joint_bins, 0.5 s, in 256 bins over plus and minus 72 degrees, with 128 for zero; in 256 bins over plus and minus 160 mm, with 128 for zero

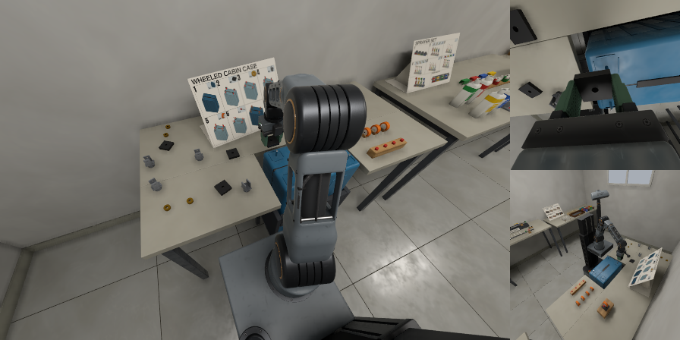R joints 17 18 102 1 61 -17, 484 -124 122, 1 1 -100, 0 -100 -1, 49. Torso joints 392. Base. Head -22 52. Camera 9 138 612, 57 -23 -79, -38 -93 0

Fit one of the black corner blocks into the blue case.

129 128 128 127 127 127 107 128 128 128 128 128 128
